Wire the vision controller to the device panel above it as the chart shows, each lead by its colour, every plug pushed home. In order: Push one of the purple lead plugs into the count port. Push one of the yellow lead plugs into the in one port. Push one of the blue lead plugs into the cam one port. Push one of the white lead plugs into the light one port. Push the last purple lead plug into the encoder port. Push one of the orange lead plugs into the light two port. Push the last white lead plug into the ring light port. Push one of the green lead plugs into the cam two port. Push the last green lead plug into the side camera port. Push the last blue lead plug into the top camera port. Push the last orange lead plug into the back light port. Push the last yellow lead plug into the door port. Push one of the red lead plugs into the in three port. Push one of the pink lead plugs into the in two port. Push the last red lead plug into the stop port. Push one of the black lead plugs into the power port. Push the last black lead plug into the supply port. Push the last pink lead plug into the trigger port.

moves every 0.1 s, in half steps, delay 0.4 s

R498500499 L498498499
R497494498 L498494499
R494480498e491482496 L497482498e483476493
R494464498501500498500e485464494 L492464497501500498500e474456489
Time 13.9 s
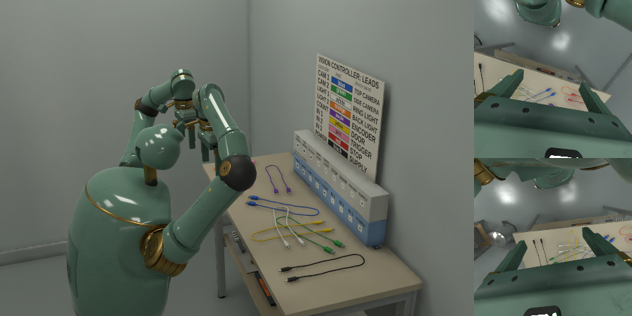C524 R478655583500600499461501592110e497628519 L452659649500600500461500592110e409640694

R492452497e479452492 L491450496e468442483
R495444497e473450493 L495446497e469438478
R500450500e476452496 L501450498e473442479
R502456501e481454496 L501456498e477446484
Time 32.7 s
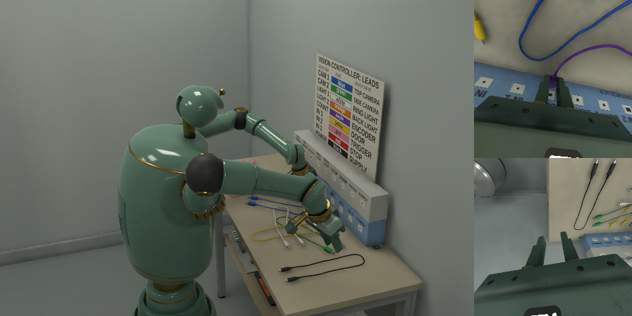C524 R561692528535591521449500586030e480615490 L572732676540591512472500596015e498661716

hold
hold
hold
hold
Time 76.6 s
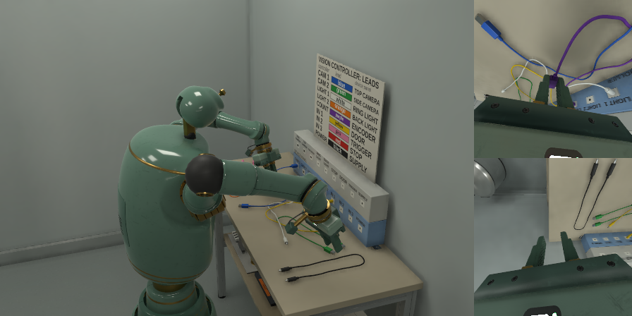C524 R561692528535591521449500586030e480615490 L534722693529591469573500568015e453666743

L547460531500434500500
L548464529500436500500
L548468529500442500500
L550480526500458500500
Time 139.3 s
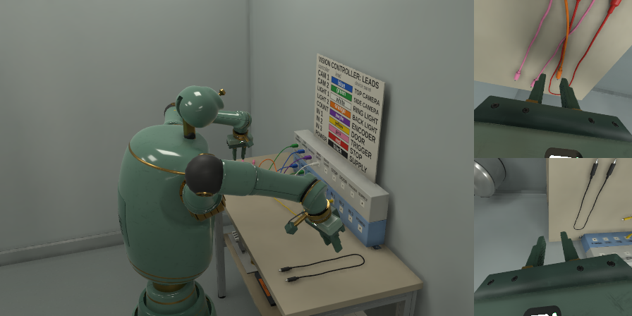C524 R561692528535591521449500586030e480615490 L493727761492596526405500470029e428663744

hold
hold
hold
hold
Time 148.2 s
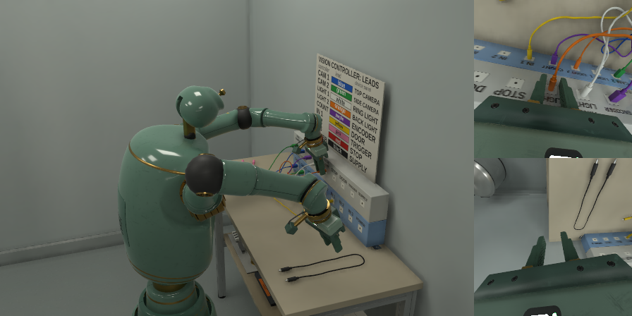C524 R561692528535591521449500586030e480615490 L577706678524597508474499596026e502658711

L468484408501548489497
L472496405499560488500
L474506409496566489500
L477534421495570491500
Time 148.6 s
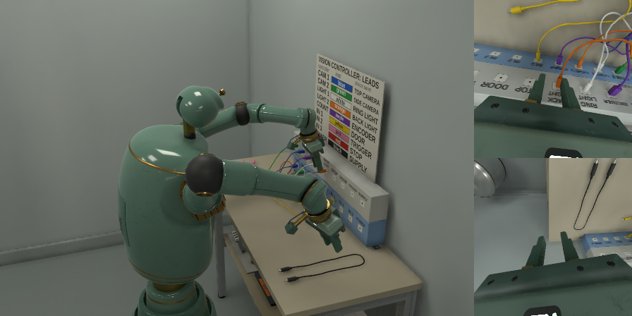C524 R561692528535591521449500586030e480615490 L574699673528596506480499598031e501654713

L481564436495570491500
L485596451496570494500
L489616462495566496505
L491618472495556496500
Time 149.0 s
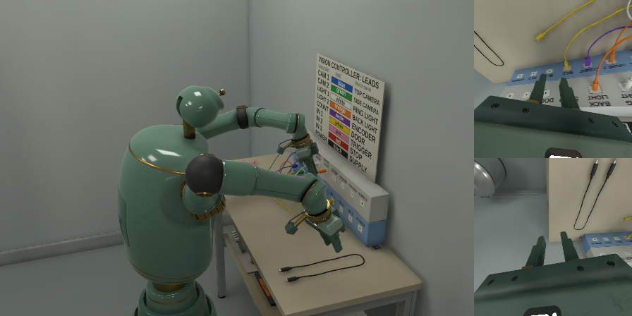C524 R561692528535591521449500586030e480615490 L567699650536593489529500596028e502658712

L492606479497542496496
L496576489498522499500
L497548496498508499500
L498522499
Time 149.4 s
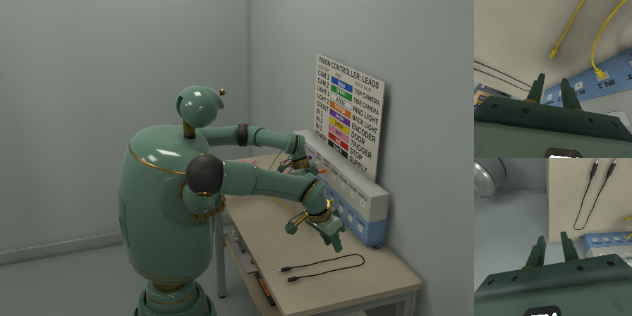C524 R561692528535591521449500586030e480615490 L564721640529591470572500569033e501677711

L499506502
hold
hold
hold
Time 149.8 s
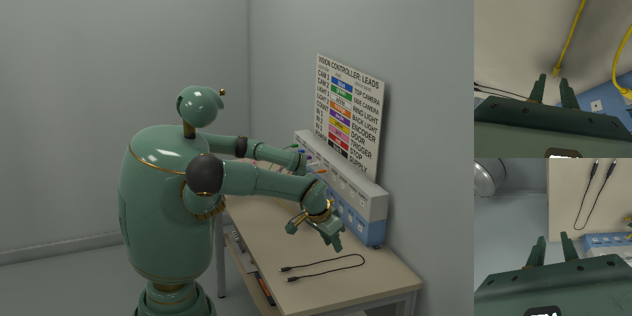C524 R561692528535591521449500586030e480615490 L563735638524590464582501557029e499689709

L500506504502500501500
L501514507502500501503
L502520505502500501500
L502524505502500501495
L500520504
L499512502
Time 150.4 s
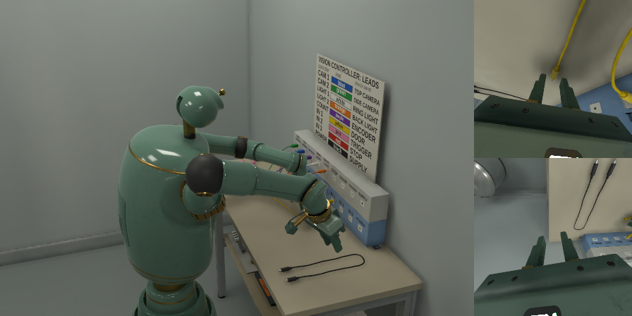C524 R561692528535591521449500586030e480615490 L563736638524590465582500557029e499690709

L500504500
hold
L500500500
L500500500500500500473
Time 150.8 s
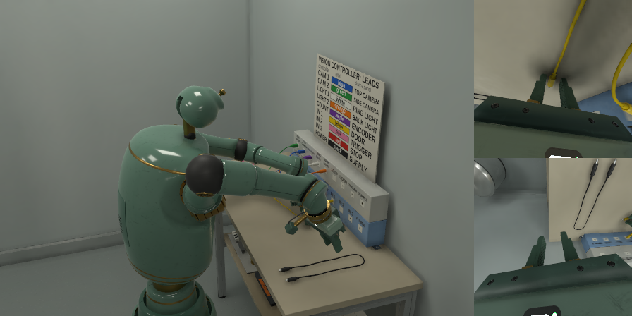C524 R561692528535591521449500586030e480615490 L564741639524591465582500557027e498692708

hold
hold
hold
hold
hold
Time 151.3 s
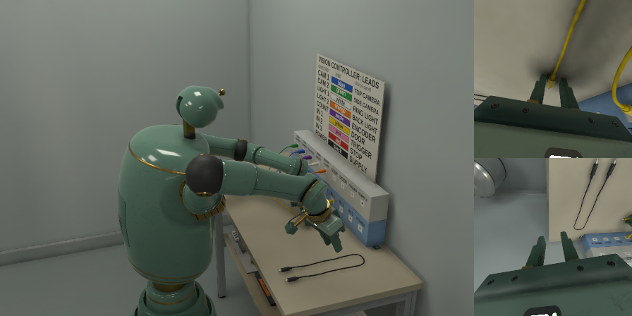C524 R561692528535591521449500586030e480615490 L564742639524591466582500557015e498692708

L496486503
L496470505
L497450505501490498500
L501436507500478500500
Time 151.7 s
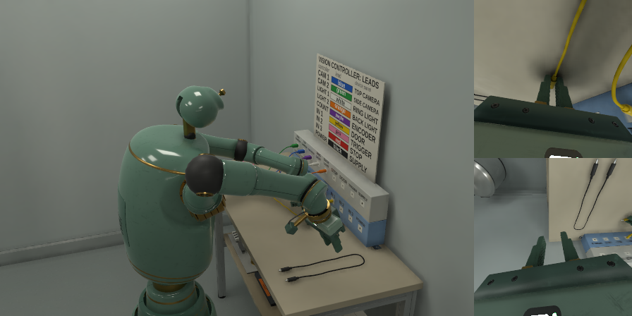C524 R561692528535591521449500586030e480615490 L564742640524591466582500557011e498692708

L509432504500460500500
L517438501500442500500
L522440499500434500500
L522442499499430502500
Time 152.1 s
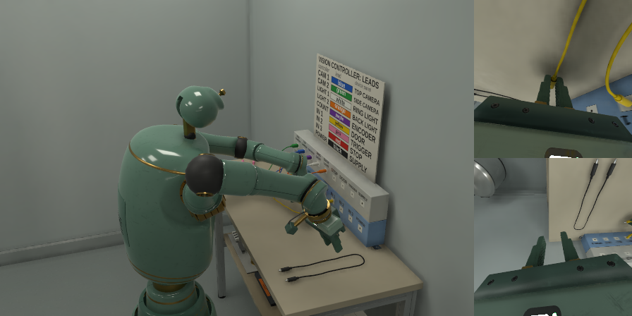C524 R561692528535591521449500586030e480615490 L564736640525591467580500560011e498689710

L522442499499428502500
L524442500500428500500
L524444500500430500500
L526450501500436500500
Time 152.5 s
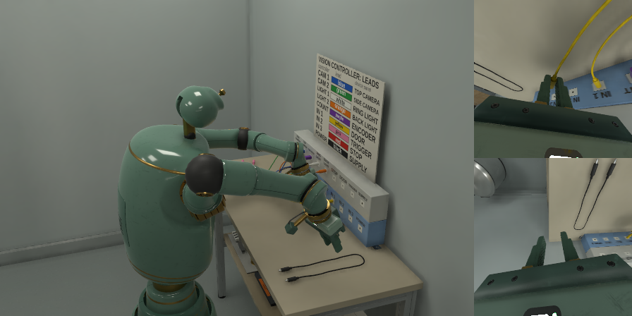C524 R561692528535591521449500586030e480615490 L566723641535591476556500583011e502679709

L533466504500450500500
L539484507500466500500
L535500510500482500500
L525506507
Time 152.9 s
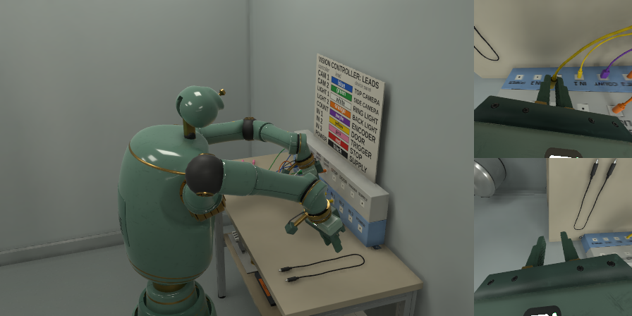C524 R561692528535591521449500586030e480615490 L572709641542591500499500600011e509665701

L514506504
hold
hold
L497498501
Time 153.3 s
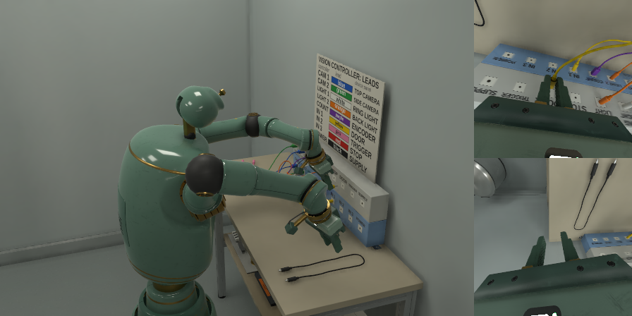C524 R561692528535591521449500586030e480615490 L580705643540591512472500596011e512660692

hold
hold
hold
hold
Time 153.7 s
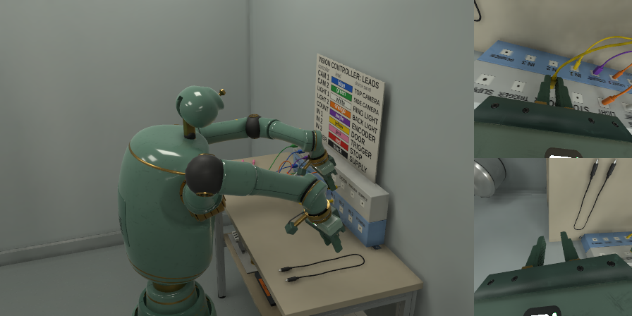C524 R561692528535591521449500586030e480615490 L582706643540591512472500596011e512661691

hold
L498496499
hold
hold
L500500500
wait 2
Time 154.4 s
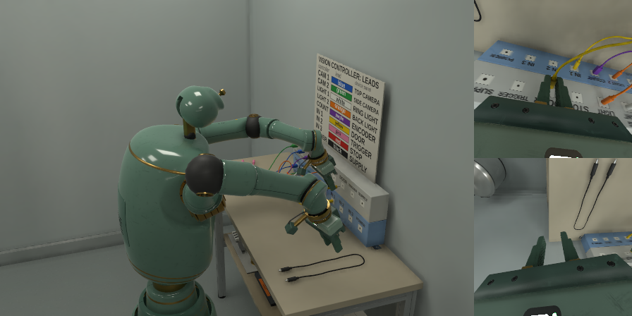C524 R561692528535591521449500586030e480615490 L582706643540591512472500596011e512660691

hold
L498498499
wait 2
L502500501502500501500
L504500502
L506498501502500501500
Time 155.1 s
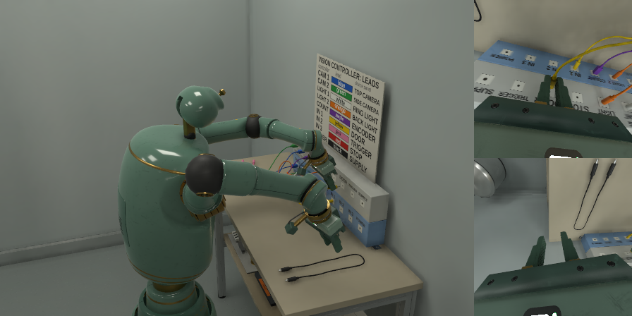C524 R561692528535591521449500586030e480615490 L582706643540591512472500596011e512660691

L510498502
L509498504
L509500504
L510500502
L510498502
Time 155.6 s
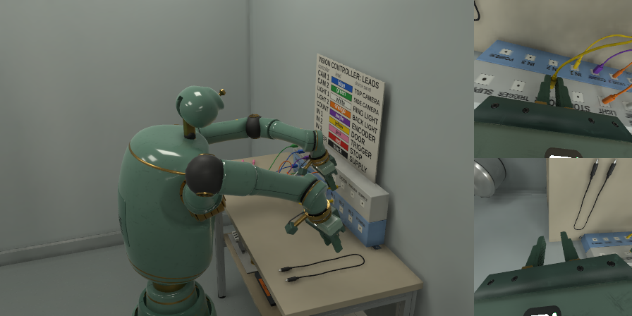C524 R561692528535591521449500586030e480615490 L583706643540591513472499596011e513660690

L512498503
L512498503
L512498503
L514498504
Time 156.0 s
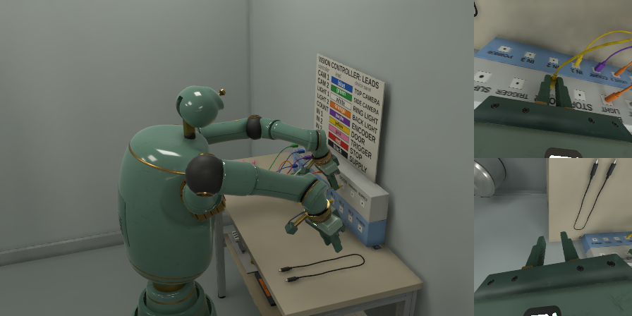C524 R561692528535591521449500586030e480615490 L585706644539591513472499596011e513661689

L518500504
L520500505
L518500504
L502500501499500497500
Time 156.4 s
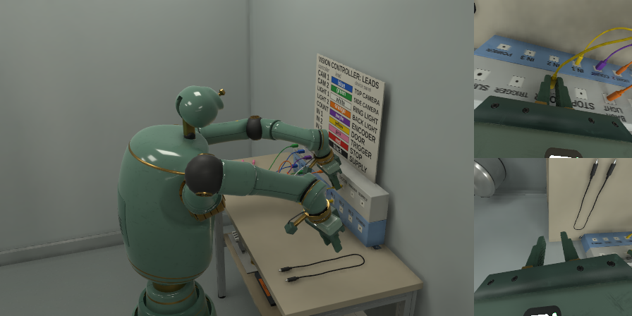C524 R561692528535591521449500586030e480615490 L587706645539591513472498596011e514661687

hold
hold
hold
hold
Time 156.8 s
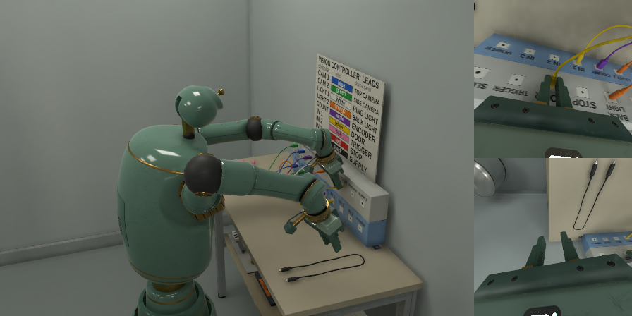C524 R561692528535591521449500586030e480615490 L588706645538592513472498596011e514661686

hold
L500500500500500500500
hold
hold
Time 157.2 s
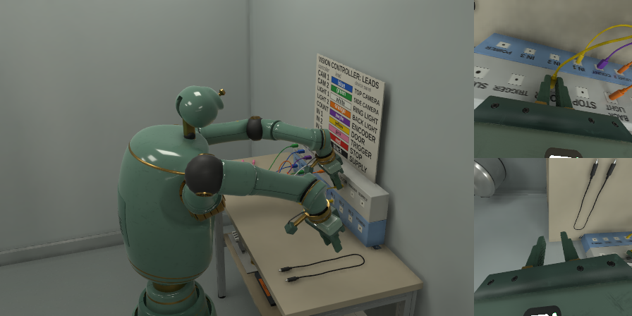C524 R561692528535591521449500586030e480615490 L588706645539591513472499596011e514661687

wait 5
L500500500500500500515
hold
hold
L498498499
L496496500
L492486498501500498500
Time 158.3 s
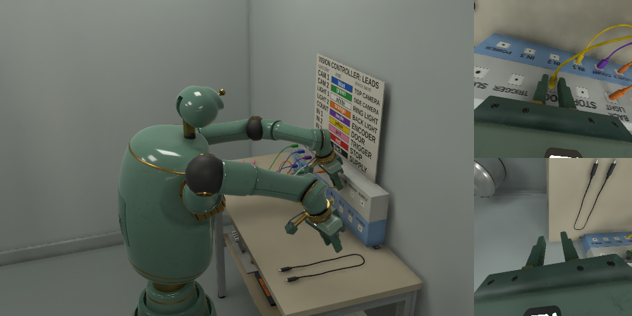C524 R561692528535591521449500586030e480615490 L588706645539591513472498596026e514661687

L486476498
L466466511502504496500
L445462527500506496500
L425472557501510494500
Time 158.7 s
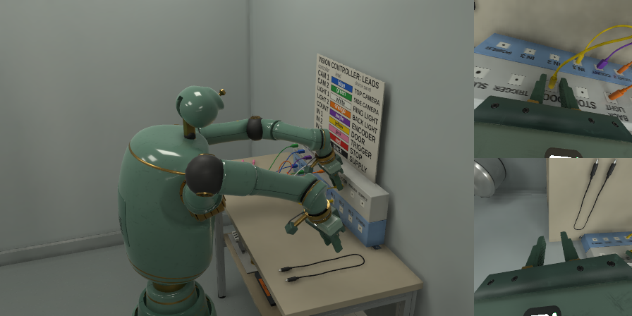C524 R561692528535591521449500586030e480615490 L588705645539591513472498596026e514661687

L410486584502516490500
L401494597502526490500
L399498603502536492500
L398500605500546491500
